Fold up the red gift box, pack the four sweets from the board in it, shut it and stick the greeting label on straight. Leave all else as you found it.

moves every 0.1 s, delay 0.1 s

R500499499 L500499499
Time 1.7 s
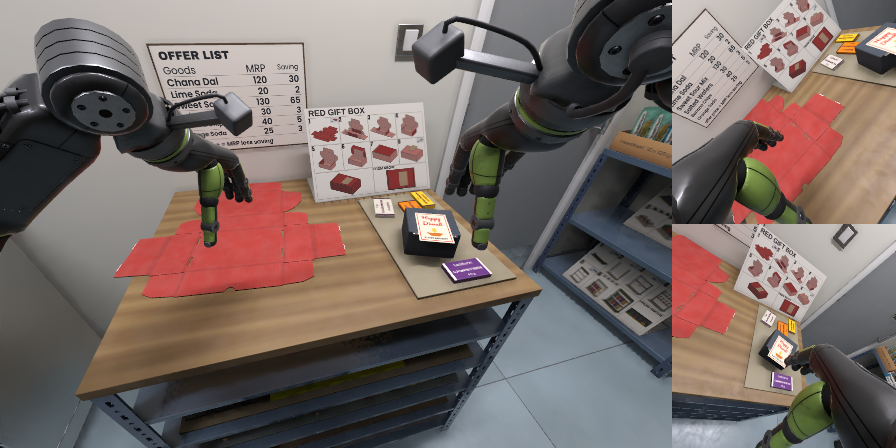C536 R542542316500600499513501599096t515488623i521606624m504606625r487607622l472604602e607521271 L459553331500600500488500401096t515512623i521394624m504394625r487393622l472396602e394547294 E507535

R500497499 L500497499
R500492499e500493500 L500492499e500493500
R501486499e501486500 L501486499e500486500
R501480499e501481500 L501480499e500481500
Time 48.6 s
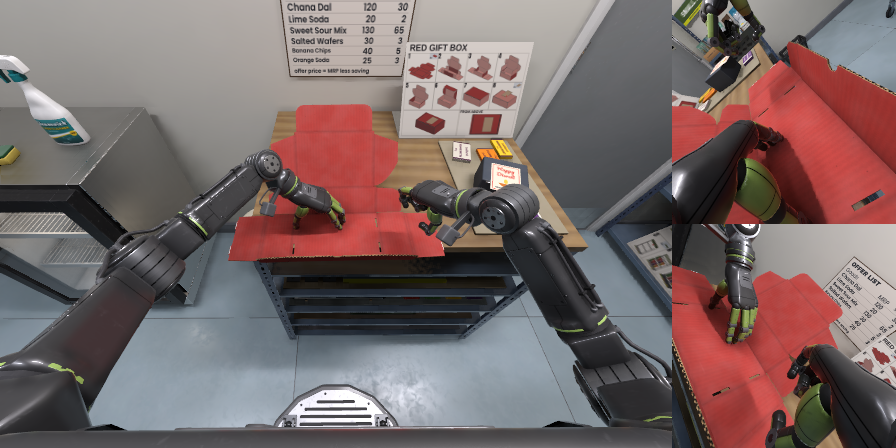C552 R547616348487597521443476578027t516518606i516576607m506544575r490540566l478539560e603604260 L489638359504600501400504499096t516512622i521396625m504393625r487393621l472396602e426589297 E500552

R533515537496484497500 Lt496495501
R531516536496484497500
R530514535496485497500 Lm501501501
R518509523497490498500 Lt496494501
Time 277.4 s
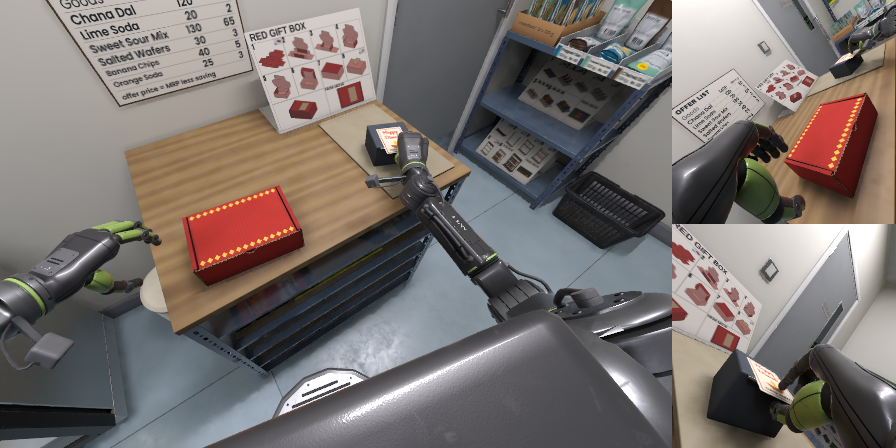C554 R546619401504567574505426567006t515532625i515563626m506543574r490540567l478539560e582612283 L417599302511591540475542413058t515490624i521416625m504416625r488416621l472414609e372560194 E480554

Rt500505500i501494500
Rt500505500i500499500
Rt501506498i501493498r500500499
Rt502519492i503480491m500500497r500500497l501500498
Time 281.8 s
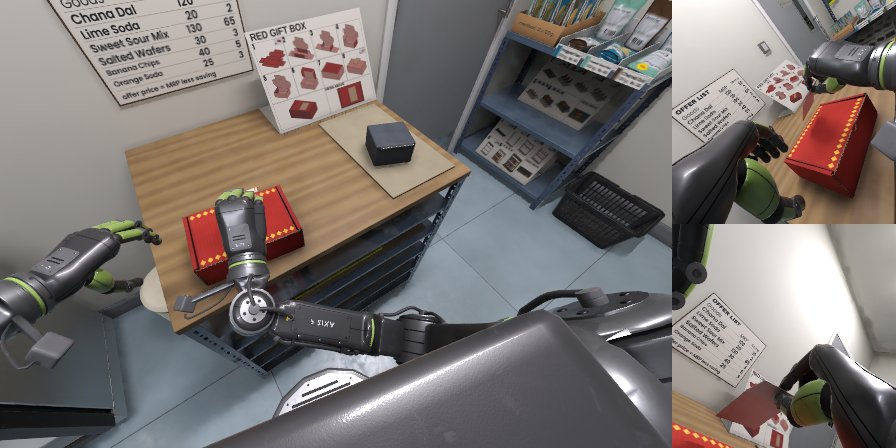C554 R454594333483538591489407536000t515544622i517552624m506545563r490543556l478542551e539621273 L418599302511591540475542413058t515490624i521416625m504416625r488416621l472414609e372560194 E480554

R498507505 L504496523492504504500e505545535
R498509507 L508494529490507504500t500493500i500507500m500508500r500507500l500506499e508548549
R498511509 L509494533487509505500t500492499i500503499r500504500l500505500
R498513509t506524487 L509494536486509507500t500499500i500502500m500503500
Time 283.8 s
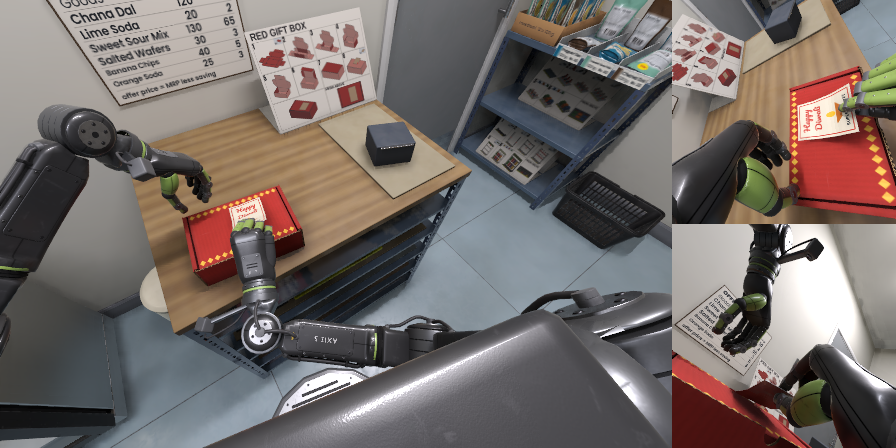C554 R455613330483538591489408536000t515543622i517552624m506545563r490543556l478542551e543623269 L424605340491599487442484420031t515476624i521430625m504430625r488429622l472427609e392576261 E480554

hold
hold
hold
R502496501497500506500
R504495502494500512500
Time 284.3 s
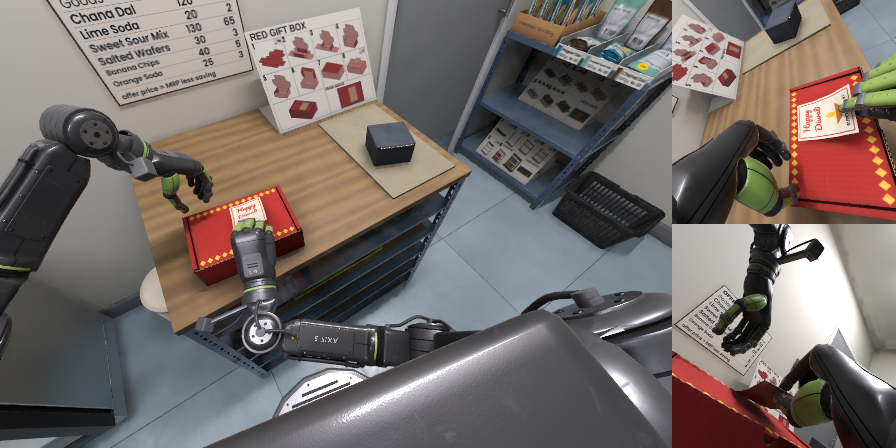C554 R455613330483538591489408536000t515543622i517552624m506545563r490543556l478542551e543623269 L425605340491599487442484420031t515476624i521430625m504430625r488429622l472427609e392576261 E480554

R504498502493501514500
R504501502493501513500
R503501501496500508500
Rt507524488
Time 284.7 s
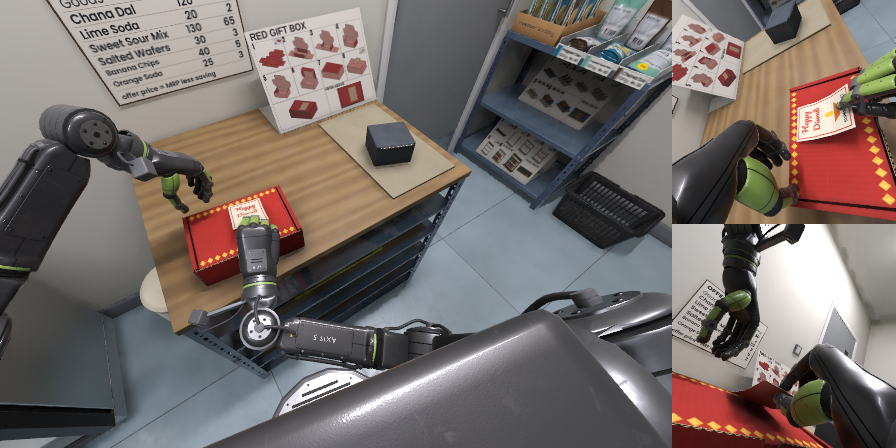C554 R456613331476543587506411546000t515543622i517552624m506545563r490543556l478542551e542623267 L425605340491599487442484420031t515476624i521430625m504430625r488429622l472427609e392576261 E480554

R501499500500500500500
hold
L503499500
L514503503
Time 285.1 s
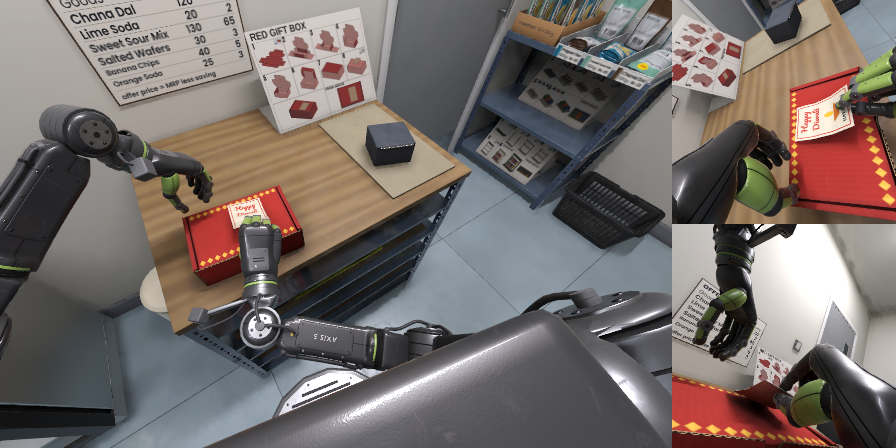C554 R456613331475543587508412547000t516543622i517552624m506545563r490543556l478542551e542623267 L425605340491599487442484420031t515476624i521430625m504430625r488429622l472427609e392576261 E480554

R501500499 L526507505
L532510506
R502500500 L532510506
R501500500 L530510506
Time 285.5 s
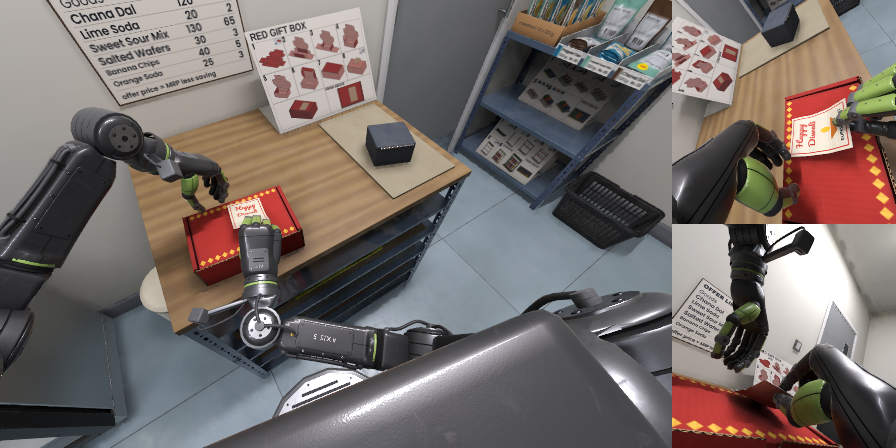C554 R456613331475543587508412546000t516543622i517552624m506545563r490543556l478542551e542623267 L434608343491599487442484420031t515476624i521430625m504430625r488429622l472427609e396578265 E480554

L527511505
R501500499 L517515503
L507518500
L502516499
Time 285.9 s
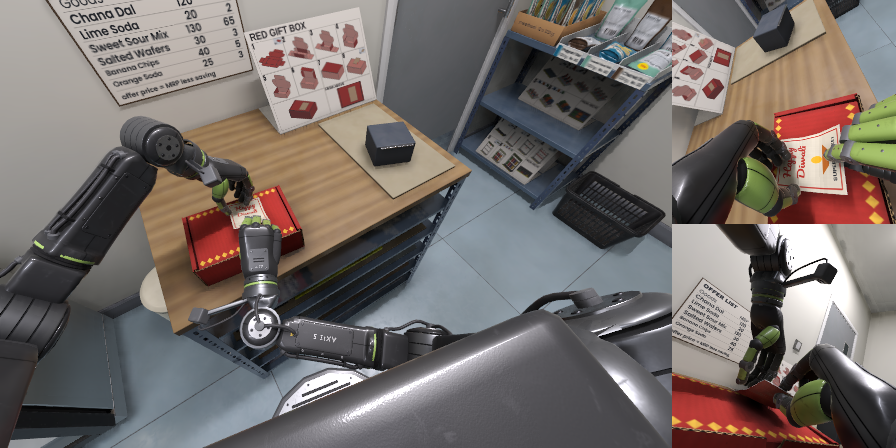C554 R456614331475543587508412546000t516543622i517552624m506545563r490543556l478542551e542623267 L444614345491599487443484420031t515476624i521430625m504430625r488429622l472427609e402581268 E480554

L501512499
L499511498m500498501
R501498500 Li500496501m500496501
L498510497498500502500i500495502m500496502
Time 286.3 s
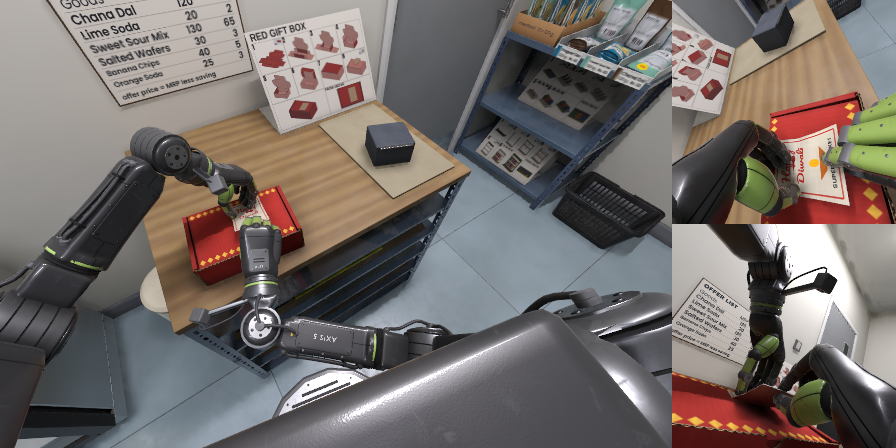C554 R456614332475543587508412546000t516543622i517552624m506545563r490543556l478542551e542623268 L445617346492599489442486420028t515476624i521434624m504433624r488429622l472427609e402583268 E480554

Li500494502m500495502
Rt505519491i504478488 Li500493502m500494502
R501498500t502507498i501492497 L498511497i500492502
R500497500t500499500i500501500 L498512497i501491502m500493502
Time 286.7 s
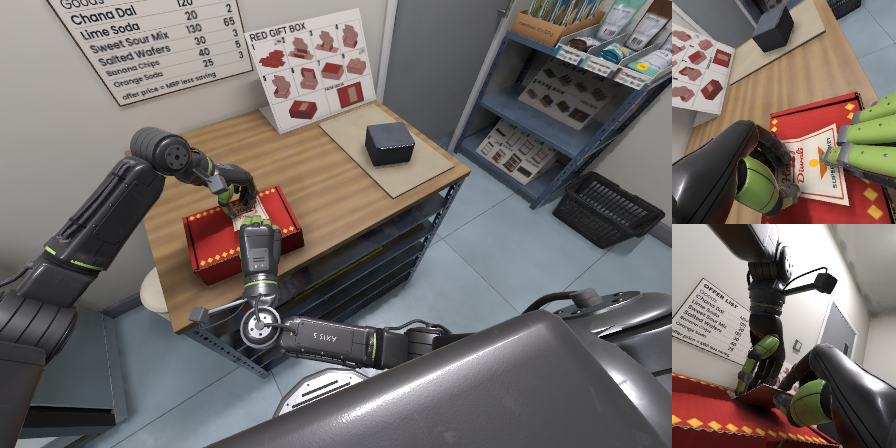C554 R456614332475543587508412546000t515543622i517552624m506545563r490543556l478542551e541623268 L445617346492599489442486420028t515476624i521434624m504433624r488429622l472427609e402583268 E480554

Rt500497500i499503500 L498513497i501490502m499493503
R500498500
R501498500 Li500489502m499492503
Li501488502
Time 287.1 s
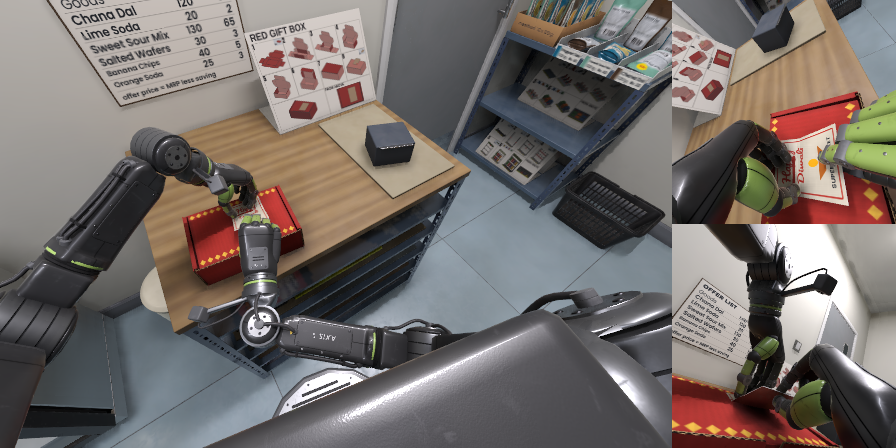C554 R455613332475543587508412546000t515539623i516554624m506545563r490543556l478542551e541623268 L445617347492599489442487419028t515476624i521434624m504432624r488429622l472427609e402583268 E480554

Li501487502m499491503
R501500499 Li501486502
Li501486503m500491504
R501499499t501502499 Li501485503m500491504
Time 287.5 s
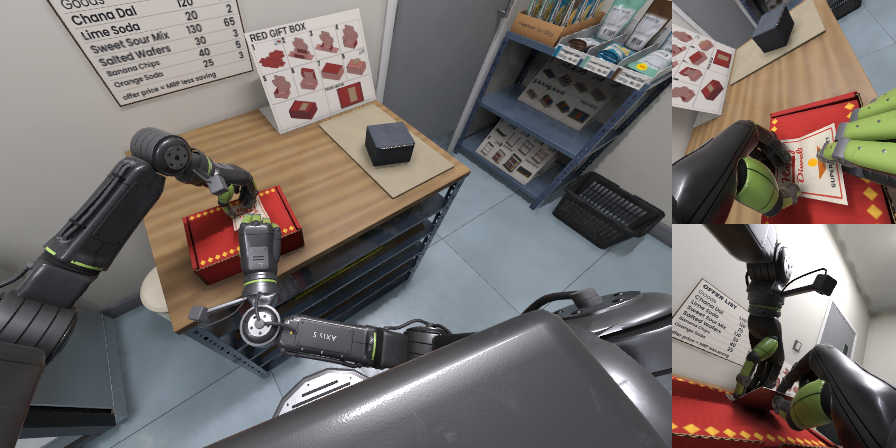C554 R456613332475543587508412546000t515538623i516555624m506545563r490543556l478542551e541623268 L445617346492599489442487420028t515476624i521433624m504432624r488429622l472427609e402583268 E480554

R501499499 Lm499490504
Li501484502
R501499499t501503499
Li501483502
R501499499 Lm499490503
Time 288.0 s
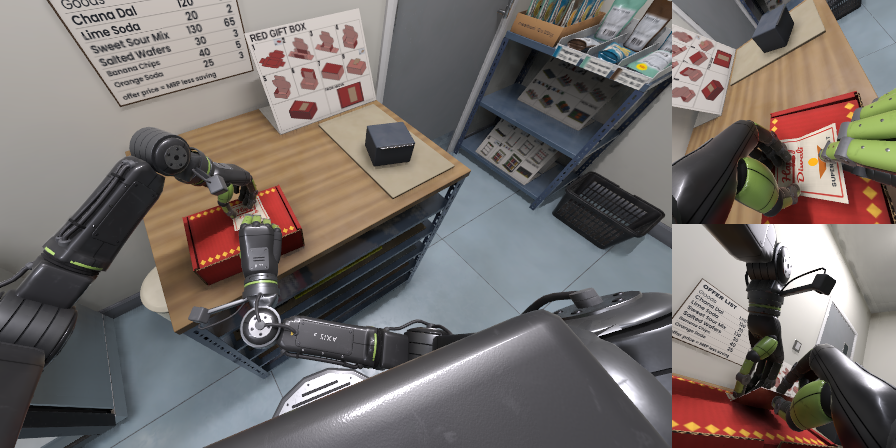C554 R456613332475543587508412546000t515538623i516555624m506545563r490543556l478542551e541623268 L445616346492599489442487420029t515476624i521433625m504431625r488429622l472427609e402583268 E480554

Rt501503499 Li501482502
Lm499489504
Rt501503498 Li501481502
hold
Li501481502
R501499500t501503499 Li501480502
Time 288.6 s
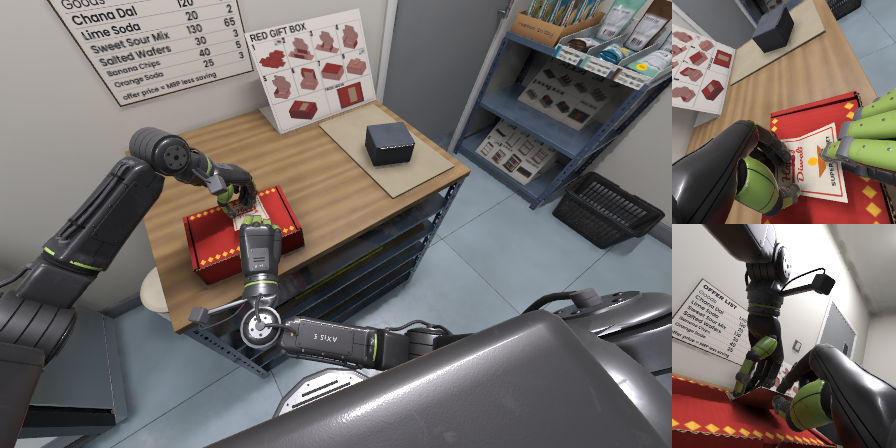C554 R456613332475543587508412546000t516539622i516555624m506545563r490543556l478542551e542623268 L445616346492599489442487420030t515476624i521432625m504430625r488429622l472427609e402583268 E480554

hold
hold
Li501480501
Rt501503499
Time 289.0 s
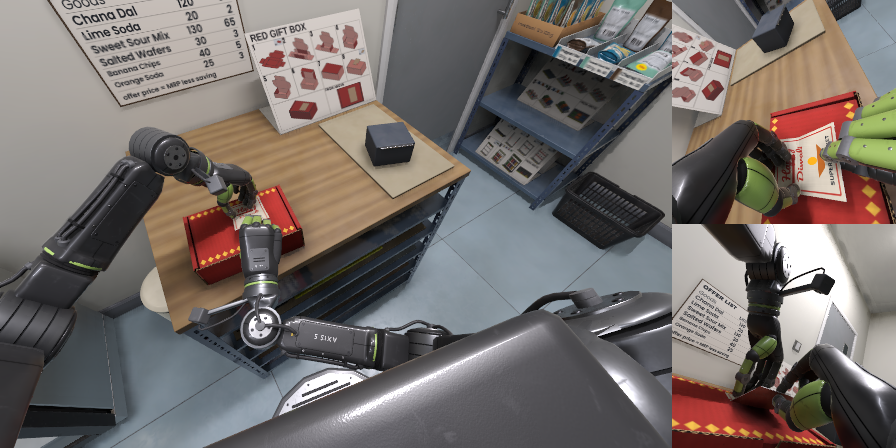C554 R456613332475543587508412546000t516540622i516555624m506545563r490543556l478542551e542623268 L445616346492599490442487420030t515476624i521431626m504430625r488429622l472427609e402583269 E480554

R501500501 Li501480501
hold
Ri500499500
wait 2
R502500500
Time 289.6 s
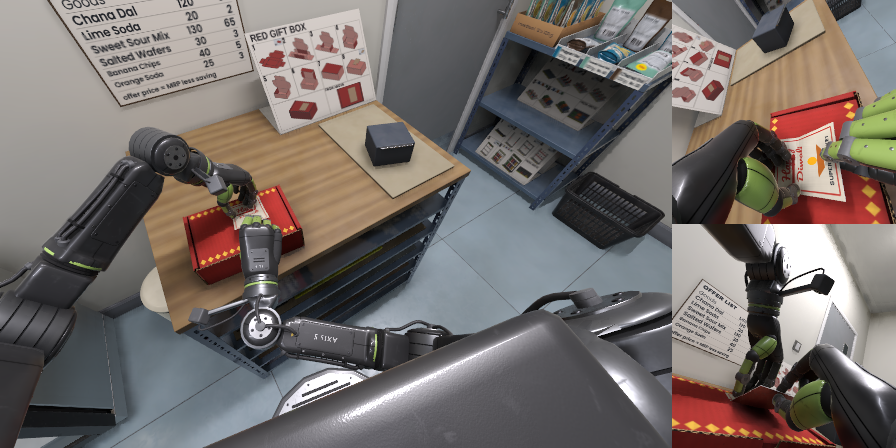C554 R456613332475543587508412546000t516541622i516555624m506545563r490543556l478542551e542623268 L445616346492599490442487420031t515476624i521430625m504430625r488429622l472427609e402583269 E480554

R503500498 Lm499490503
R503499497t500503499
R504499496
R506498493t499504499
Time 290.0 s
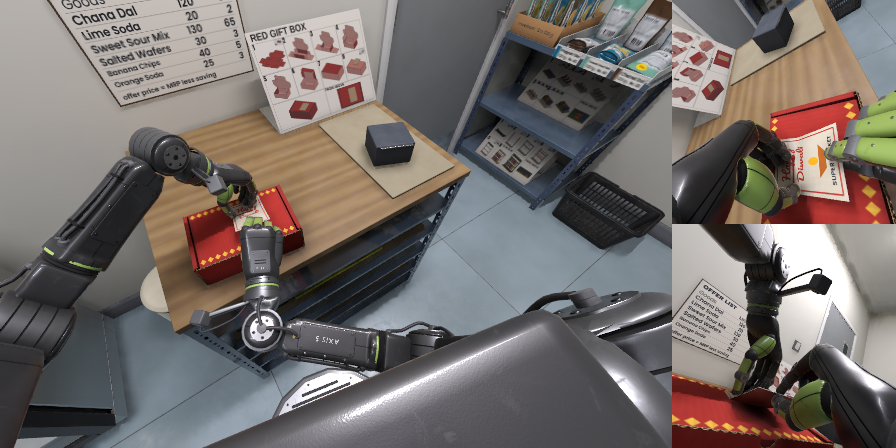C554 R457613331475543587508412546000t517539623i516555624m506545563r490543556l478542551e543623268 L445616346492599489442487420031t515476624i521430625m504430625r488429622l472427609e402583268 E480554

R508497489
R509495487t498507498 Li500480501
R509494484t498509497e508501495
R509494482t498510496 Li500484501m500491502
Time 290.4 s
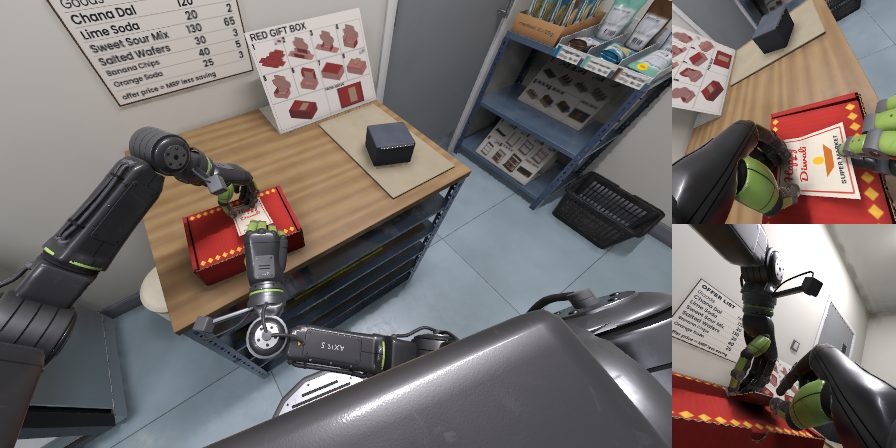C554 R460613327476543587508412546000t517536624i516554624m506545562r490543556l478542551e545624265 L445616346493599489442487420032t515476624i522428626m504429625r488429622l472427609e402583268 E480554

R508496485t499502499i500501500m500500502r500499502l500499501 Li500487501m500492502
R505499495t500495502i500503501m500500504r500498504l501497503 Lm500494502
Rt500493502m500497506r500499503l500499504 Li500491501
Rt500494502i499503501m500499507r500499506l500499503 Li500492501m500496502
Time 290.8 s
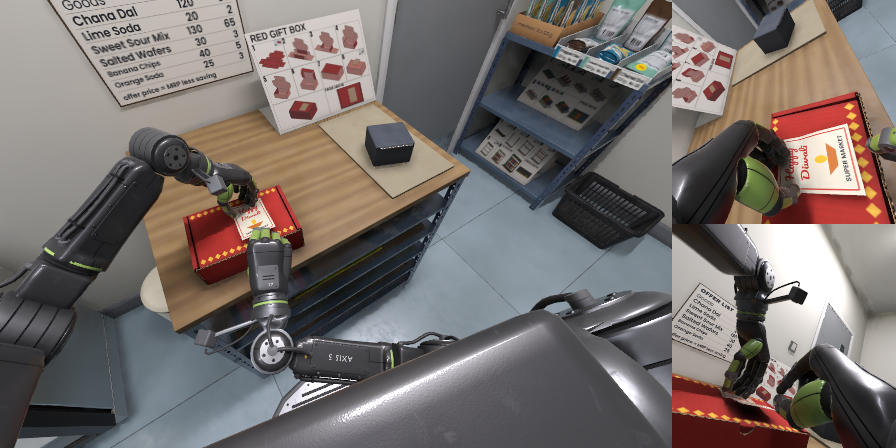C554 R462611322475543587508412546000t515540623i516557625m506544565r490541559l478540553e548625264 L445616347492599490442488419035t515476624i521425626m503427626r488429622l472427609e402583269 E480554

Rt500496501l500501504 Li500492501m500496502
Rm500501504r500499505l501499504 Li500493501m501497502
R500500501r500500502l501499504 Li500493501
R499501501t500499500m500500502r500500502 Li500494501
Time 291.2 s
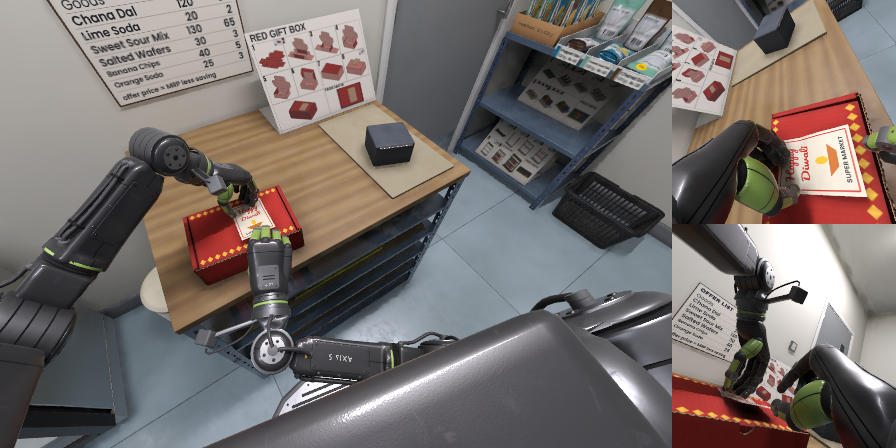C554 R462612322475543587508412546001t515535624i516559626m506543572r490540565l479539558e548625264 L445616347493599490442488419034t515476624i521426626m504428626r488429622l472427609e402583268 E480554

R499501502m500500502 Li500495500m501497501
R499501502
Li499496501
Lm500497502
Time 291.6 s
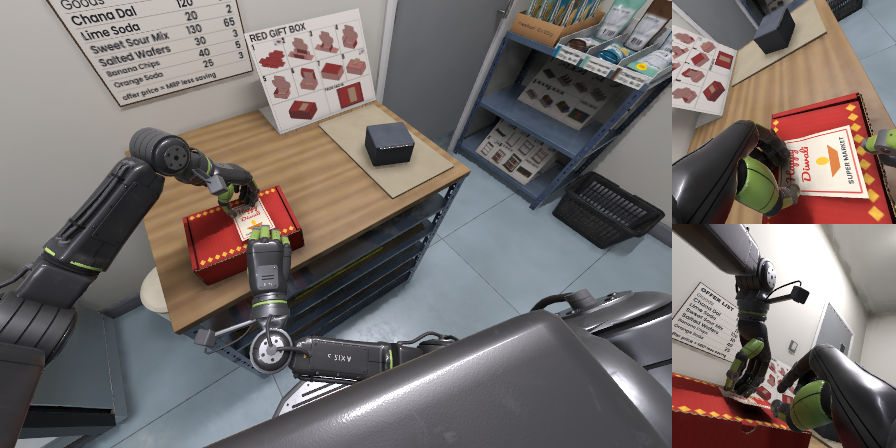C554 R461612323475543587508412546002t515534624i516559626m506543574r490540566l479539560e547625264 L445616347493599490442488419033t515476624i521427625m504429625r488429622l472427609e402583268 E480554

Li499496502
L497509496i500497501
L498497497i500497501
R507498500 L501491495m500498501
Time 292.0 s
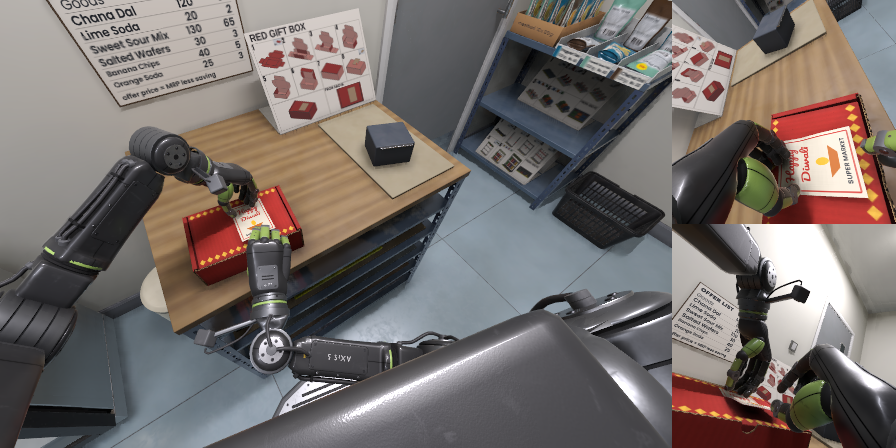C554 R461612322475543587508412546002t515534624i516559626m506543574r490540566l479539560e547624263 L445616346492599489442486420034t515476624i521426626m504428626r488429622l472427609e402583268 E480554

R522493498 L505492491i500502500m500501500
R534490496 L507496486i500505499m500503498
R538489496 L509500483m500503498
R534491498 L507502487m500502499
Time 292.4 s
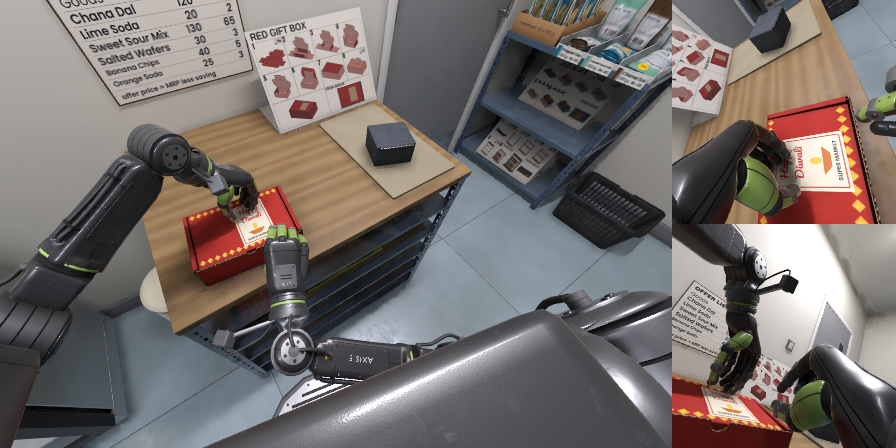C554 R472609321475544586508412547002t515534624i516559626m506543574r490540566l479539560e556625262 L447614341491599487443484420033t515476624i521428626m504429626r488429622l472427609e401583267 E480554

R525494501 L503505494
R517495503 L499507498
R515495504 L499507499
R515495503e514496505 L499508498
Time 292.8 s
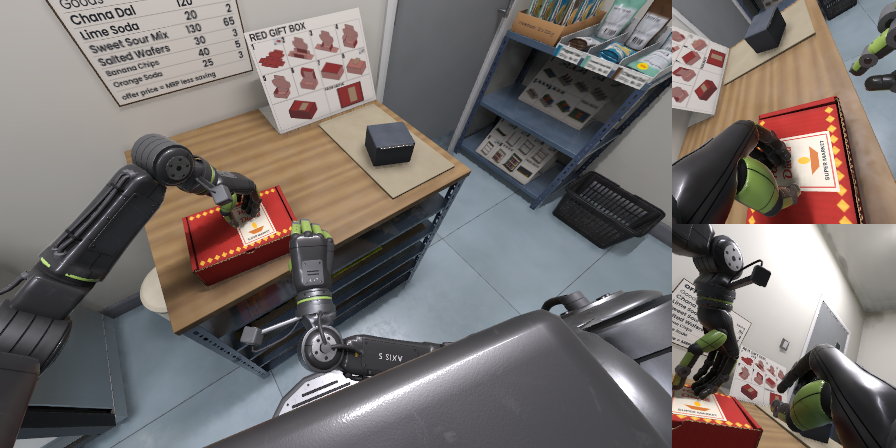C554 R482607322475544586508412547002t515534624i516559626m506543574r490540566l479539560e566623262 L448616339491599487442484420031t515476624i521430625m504430625r488429622l472427609e400585265 E480554

R516495502e514496505 L498511498
R512496502 L497512497
R506498501 L497512497
Li500497501
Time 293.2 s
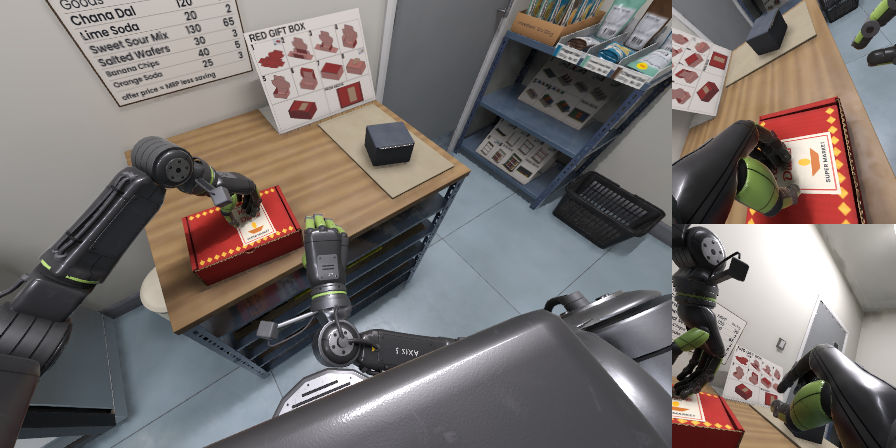C554 R487605324475543587508412547002t515534624i516559626m506543574r490540566l479539560e572621264 L448617340492599489442486419029t515476624i521432624m504432624r488429622l472427609e400585265 E480554

Lm500497501
Li500496501m499496501
R499500500 Li500495502m499496502
Lm499495502
Li500494502m500495502
Lm500495502
R499499500 Lm500495502
Li501493502
Lm500494502
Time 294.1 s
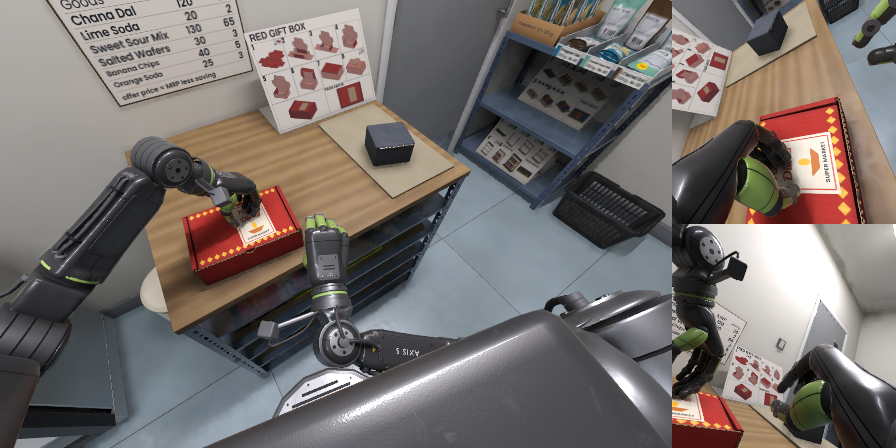C554 R487605324475543587508412546002t515534624i516559626m506543574r490540566l479539560e572621264 L448617340492599489442487419029t515476624i521432625m504431625r488429622l472427609e400585265 E480554

hold
Li500492502m500494502
L498511497
L499503497
R502499501 L501495497i500492502
R517495505 L507496490
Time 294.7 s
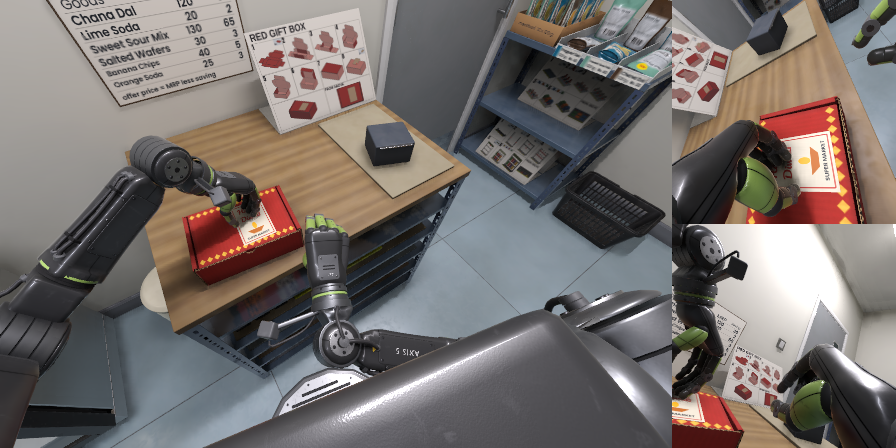C554 R487605324475543587508412546002t515534624i516559626m506543574r490540566l479539560e572621264 L448616340492599488443486419032t515476624i521430626m504428626r488429622l472427609e400585265 E480554

R533490509 L512499480i500499500m500501500
R527491506 L509504481i500505499m500504499
R511495500 L503508491i500506498
L498512497i500505498
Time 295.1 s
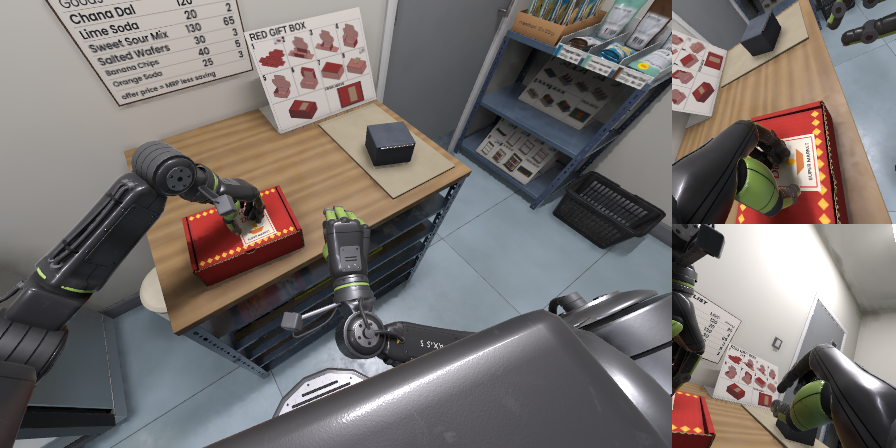C554 R497602326475544586508412547002t515534624i516559626m506543574r490540566l479539560e582618264 L451616333491599488443484420034t515476624i521426627m504427626r488429622l472427609e399586262 E480554

L496515497i500504499m500501499
L495515496
L495513496
L496504496
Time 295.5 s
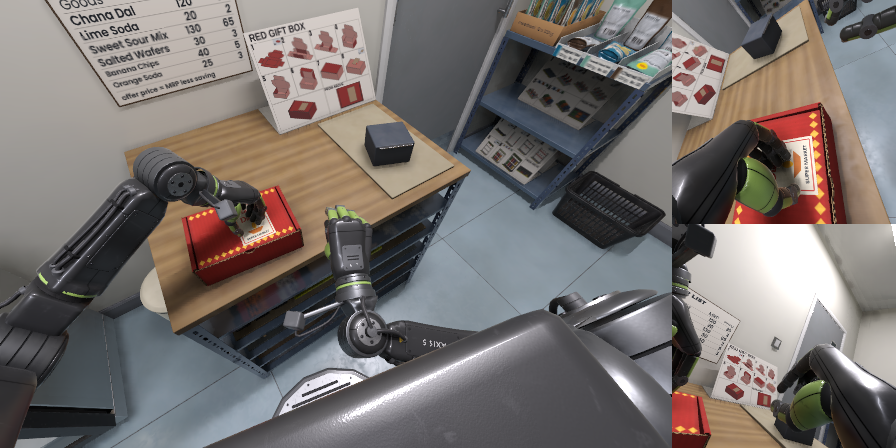C554 R497602326475543587508412547002t515534624i516559626m506543574r490540566l479539560e582618265 L451617334492599490442487419030t515476624i521430624m504431625r488429622l472427609e398588262 E480554

L498495496m500498501e498493504
L504494488
L510498479
L508505482500500500500i500499500
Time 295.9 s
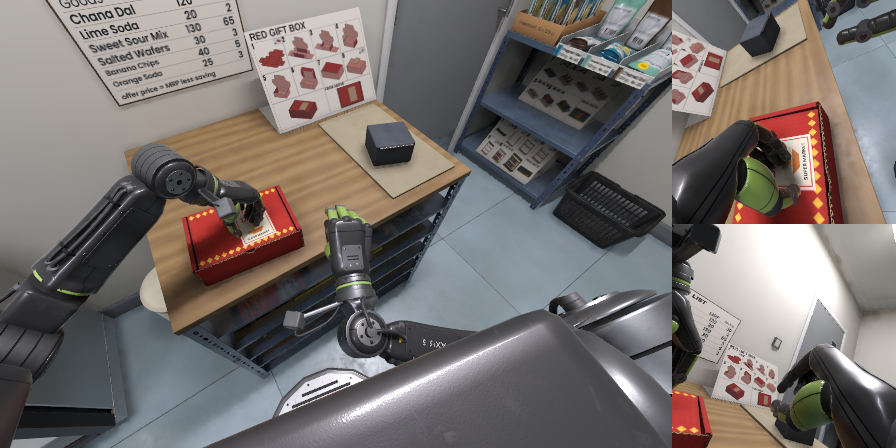C554 R497602326475544586508412547002t515534624i516559626m506543574r490540566l479539560e582618264 L452616331491599487443484420030t515476624i521432625m504430625r488429622l472427609e398586261 E480554

L502509492m500501500
L499511498
L498515498i500498501
L497516497m500498501
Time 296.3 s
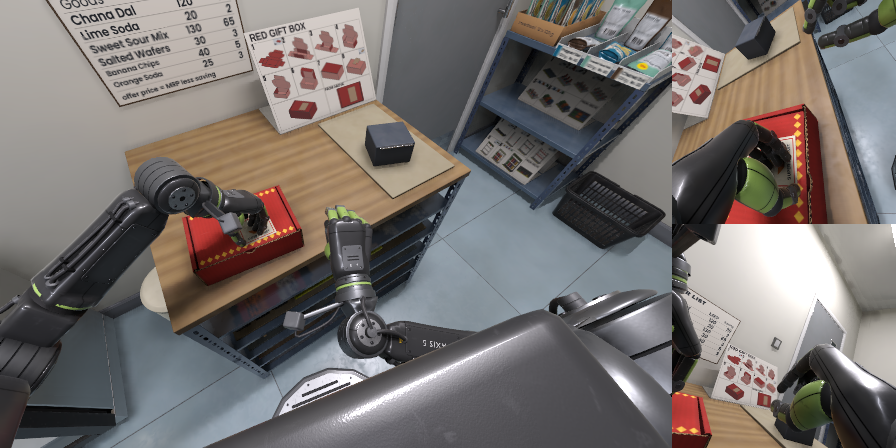C554 R497602326475543587508412547002t515534624i516559626m506543574r490540566l479539560e582618264 L454617328491599489443486419029t515476624i521433624m504432624r488429622l472427609e397588259 E480554

Li500494502m500496502
Li500493502m500495502
R499500501 Li500492503m500494503
Li501491503
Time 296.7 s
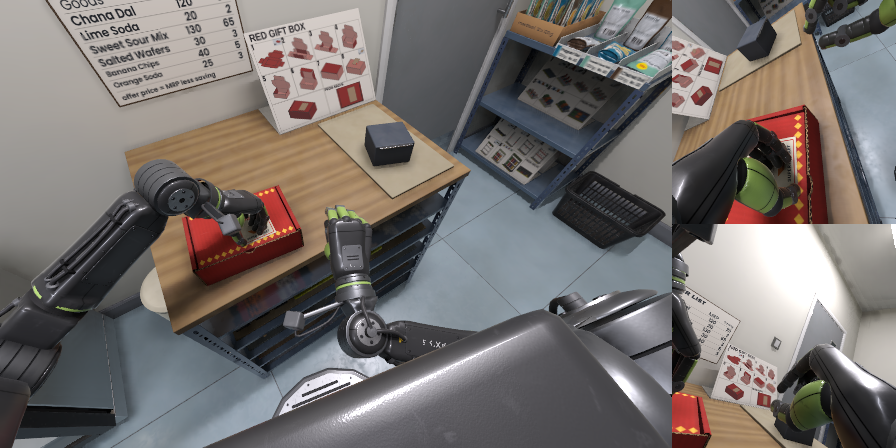C554 R497602326475543587508412546002t515534624i516559626m506543574r490540566l479539560e582618265 L454618328492599490442488419027t515476624i521435624m504433624r488429622l472427609e397589259 E480554

L497515496i501490503m500493503
L497513496i501489503m500492503
L498499497
L498481497i501489503m500492503
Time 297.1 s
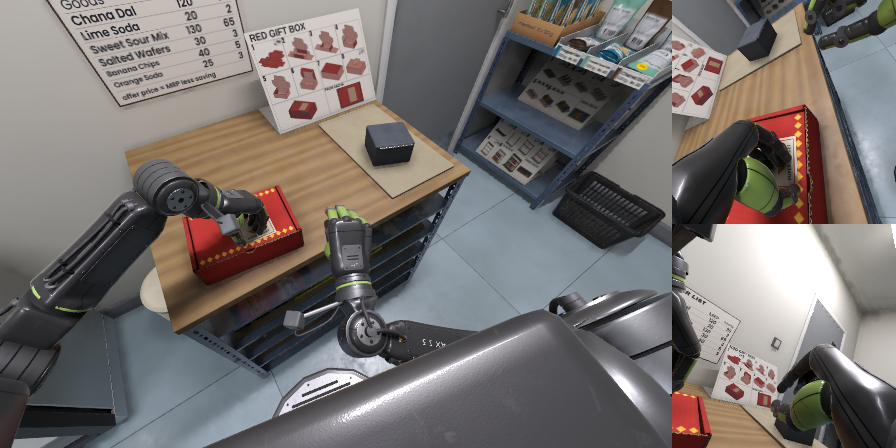C554 R497602326475543587508412546002t515534624i516559626m506543574r490540566l479539560e582618265 L453617328492599489443487419030t515476624i521432625m504431625r488429622l472427609e397589259 E480554

L497465497500499500500i500492501
L493459494503498499500i499503499m500503499
L483471486507495497500i499507498m500505498
L473484478511492495500
